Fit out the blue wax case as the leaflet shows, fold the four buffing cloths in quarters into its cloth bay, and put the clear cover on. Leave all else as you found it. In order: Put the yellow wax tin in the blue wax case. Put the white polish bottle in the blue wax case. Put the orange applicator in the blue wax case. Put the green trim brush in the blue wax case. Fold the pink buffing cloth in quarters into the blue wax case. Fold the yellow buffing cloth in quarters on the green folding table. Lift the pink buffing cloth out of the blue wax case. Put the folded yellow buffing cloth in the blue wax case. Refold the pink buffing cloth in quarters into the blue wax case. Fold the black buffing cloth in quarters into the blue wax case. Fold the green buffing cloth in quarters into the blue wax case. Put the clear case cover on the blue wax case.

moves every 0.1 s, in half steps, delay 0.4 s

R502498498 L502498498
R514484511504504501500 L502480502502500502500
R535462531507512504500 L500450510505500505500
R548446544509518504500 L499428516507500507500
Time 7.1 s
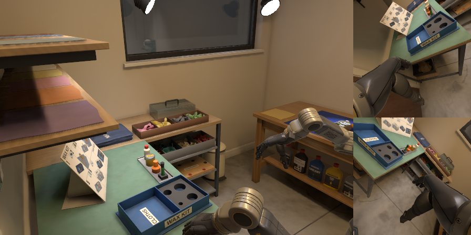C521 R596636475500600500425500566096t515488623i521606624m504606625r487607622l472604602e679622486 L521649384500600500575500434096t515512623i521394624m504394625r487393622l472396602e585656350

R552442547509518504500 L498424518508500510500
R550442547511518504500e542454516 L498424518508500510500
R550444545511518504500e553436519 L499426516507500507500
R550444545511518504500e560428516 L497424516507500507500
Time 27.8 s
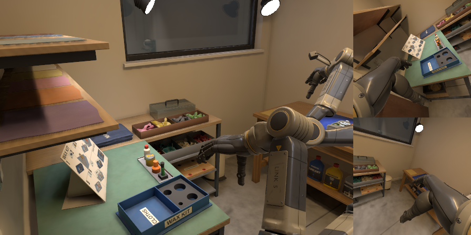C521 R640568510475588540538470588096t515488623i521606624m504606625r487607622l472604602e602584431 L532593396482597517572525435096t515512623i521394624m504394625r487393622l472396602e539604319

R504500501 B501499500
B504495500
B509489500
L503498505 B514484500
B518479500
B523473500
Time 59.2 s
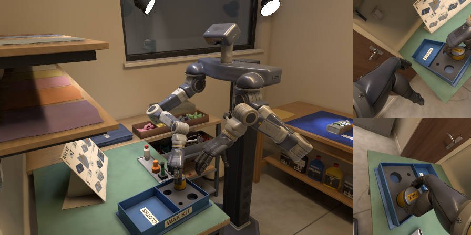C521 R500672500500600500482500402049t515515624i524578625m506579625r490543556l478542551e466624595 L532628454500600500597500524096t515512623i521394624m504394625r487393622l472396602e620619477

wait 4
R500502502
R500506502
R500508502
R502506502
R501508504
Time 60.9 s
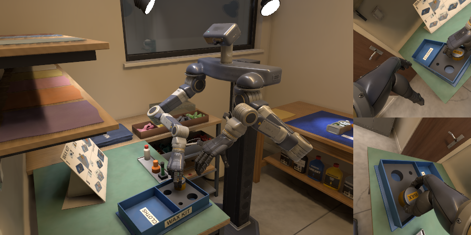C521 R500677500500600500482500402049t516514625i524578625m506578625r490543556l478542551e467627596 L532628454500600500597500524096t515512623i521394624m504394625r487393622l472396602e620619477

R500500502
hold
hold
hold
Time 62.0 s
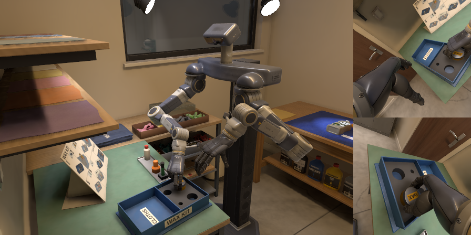C521 R500679500500600500482500402049t516514624i524578625m506579625r490543556l478542551e467627596 L532628454500600500597500524096t515512623i521394624m504394625r487393622l472396602e620619477

R502504502
R499504504
R499504504
hold
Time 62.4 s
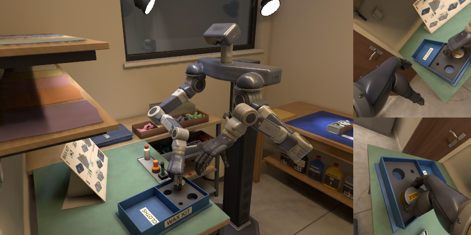C521 R500680500500600500482500402049t515515624i524578625m506579625r490543556l478542551e468627596 L532628454500600500597500524096t515512623i521394624m504394625r487393622l472396602e620619477

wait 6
R499502504t501513499i499494500m500493499
R499500504t500502500i500499500m500499500
Rt500499500i500501500m500501500
Rt500498500i500502500m500503500
Rt500497500i500503500m500503500
Rt500494500i500506500m500506500r500499501l500499501
Rt500494500i500507500m500506500r500499502l500500503
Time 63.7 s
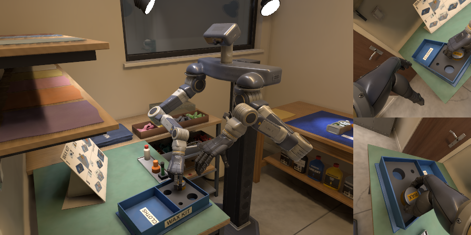C521 R500680500500600500482500402052t515513624i524580625m506580626r490543556l478542551e468627596 L532628454500600500597500524096t515512623i521394624m504394625r487393622l472396602e620619477

Ri500505500r500498506l500499504
Rr500499504l501497504
Rr500499506l501498505
R502494502r500499505
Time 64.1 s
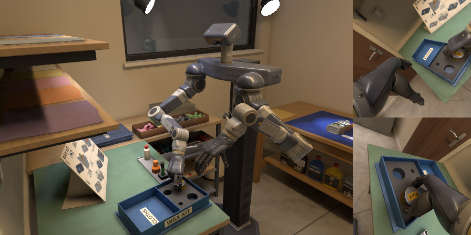C521 R500680500500600500482500402063t515508624i524585625m506586626r490542557l478541552e468627596 L532628454500600500597500524096t515512623i521394624m504394625r487393622l472396602e620619477

R502478502
R500458502l501500502
R500436502r500500501
R499420504e480462488
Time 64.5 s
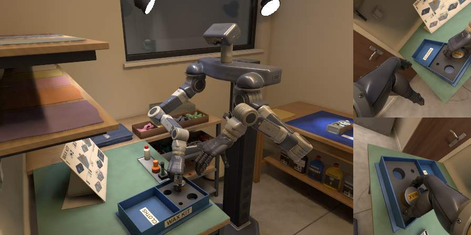C521 R500680500500600500482500402066t515506624i524587625m506588626r490541564l478539558e468627596 L532628454500600500597500524096t515512623i521394624m504394625r487393622l472396602e620619477

R495420515e476460497
R484430531
R470456551500502498500
R460482570500504498500
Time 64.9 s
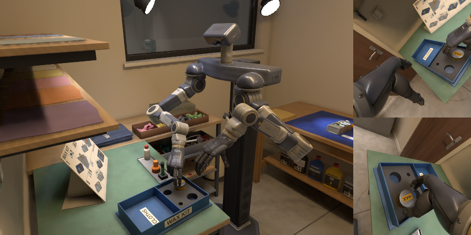C521 R500667500500600500482500402066t515506624i524587625m506588626r490540566l479539560e465622595 L532628454500600500597500524096t515512623i521394624m504394625r487393622l472396602e620619477

R456496577500504500500e484504580
R456498577502504500500e486500583
R454498577502504500500e493502586
R454500579500504500500e502504594
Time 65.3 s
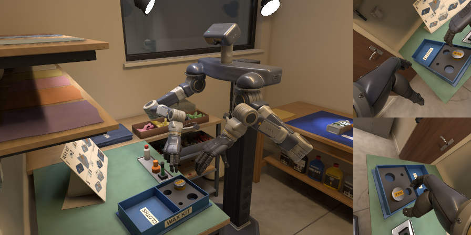C521 R494657510500600499480499402067t515506624i524587625m506588626r490540566l479539560e460620604 L532628454500600500597500524096t515512623i521394624m504394625r487393622l472396602e620619477

R454500579500504500500e508500593
R454500577502504500500e511496590
R456500577502504500500e517494589
R457498575500504500500e523490588
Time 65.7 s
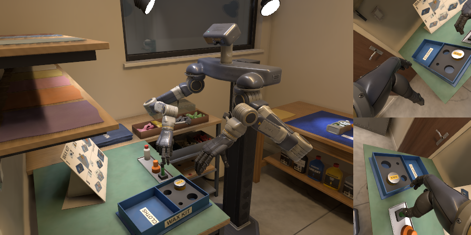C521 R484657527500600499477499403067t515506624i524587625m506588626r490540566l479539560e459620624 L532628454500600500597500523096t515512623i521394624m504394625r487393622l472396602e620620477

R455498575500504500500
R454500577
R456500577502504500500
R457500575
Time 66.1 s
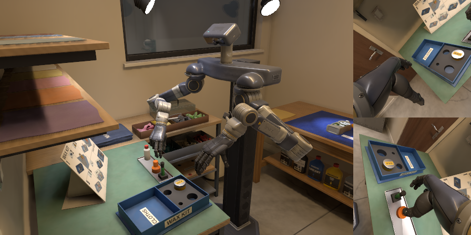C521 R474657543500600500474499403067t515506624i524587625m506588626r490540566l479539560e463619644 L532628454500600500597500524096t515512623i521394624m504394625r487393622l472396602e620619477

R457500575500504498500
R455498575500504498500e543476563
R455498575500504500500e544476558
R457504575500504500500e547482550
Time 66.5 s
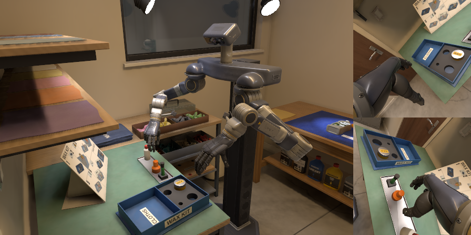C521 R464657559500600500472500404067t515506624i524587625m506588626r490540566l479539560e472617662 L532628454500600500597500523096t515512623i521394624m504394625r487393622l472396602e620619477

R463524566500504500500
R469546553
R484566529
R496576509
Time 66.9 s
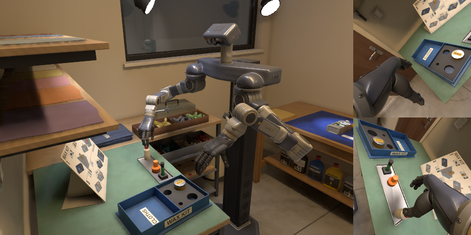C521 R454657575500600500469500405067t515506624i524587625m506588626r490540566l479539560e482612675 L532628454500600500597500524096t515512623i521394624m504394625r487393622l472396602e620620477

R500566500
R502546500
R502524502
hold
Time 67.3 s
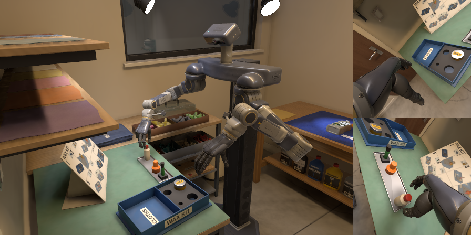C521 R450673582501600500468500405067t515506624i524587625m506588626r490540566l479539560e490618678 L532628454500600500597500524096t515512623i521394624m504394625r487393622l472396602e620620477

hold
hold
Rt500505500i499495500m500495500
hold
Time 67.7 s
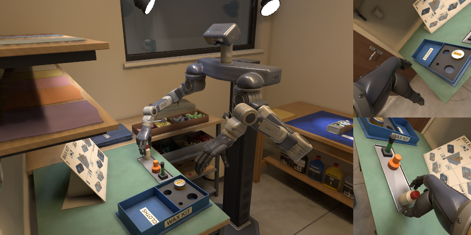C521 R449677582500600500468500405067t515506624i524587625m506588626r490540566l479539560e491621677 L532628454500600500597500524096t515512623i521394624m504394625r487393622l472396602e620619477

Ri500495500m500495500
Rt500504500i500495500m500495500
Rt500504500i500495500m500495500
Rt500504500i500495500m500495500
Rt500504500i500495500m500494500
Rt500504500i500495500m500494500
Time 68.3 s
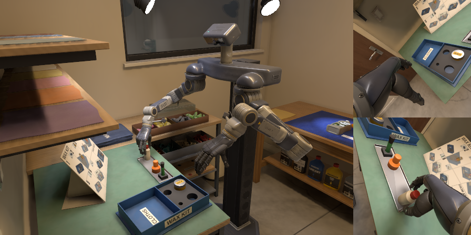C521 R449677582500600500468500405056t515511624i524581625m506582626r490540566l479539560e491621677 L532628454500600500597500524096t515512623i521394624m504394625r487393622l472396602e620620477

Rt500504500i500495500m500494500
Rt500504500i500495500m500494500
Rt500504500i500495500m500494500
Rt500505500i500495500m500494500
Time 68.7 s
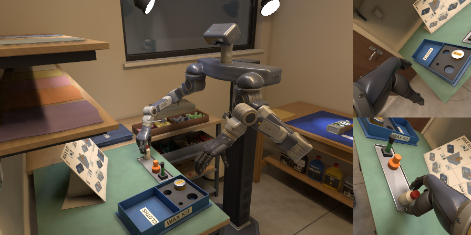C521 R449677582500600500468500405045t515515624i524576625m506575626r490540566l479539560e491621677 L532628454500600500597500524096t515512623i521394624m504394625r487393622l472396602e620620477

Rt500505500i500495500m500494500
Rt499500500i500497500m500500499
Rt500508499i500497499m500496498r500500499l500500499
Rt501516497i499494498m500493497r500500497l500500497
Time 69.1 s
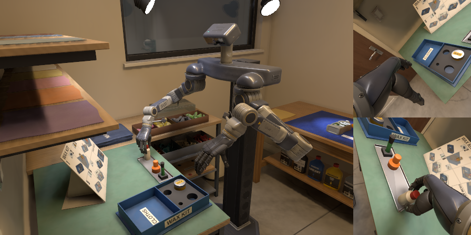C521 R449677582500600500468500405034t515520625i524570626m506569626r490540566l479539560e491621677 L532628454500600500597500524096t515512623i521394624m504394625r487393622l472396602e620620477

Rt502523494i499491497m500489496l501500497
Rr500500497
Ri499489497m499488496r500500497l501501497
hold
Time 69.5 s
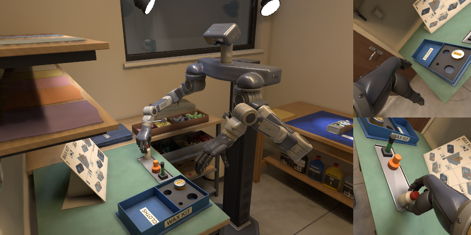C521 R449677582500600500468500405032t515520625i524568626m506567625r490540565l479539559e491621677 L532628454500600500597500524096t515512623i521394624m504394625r487393622l472396602e620620477

Rr500500497
Rr500501497l500500498
hold
Rm500489496r500501497l500500498
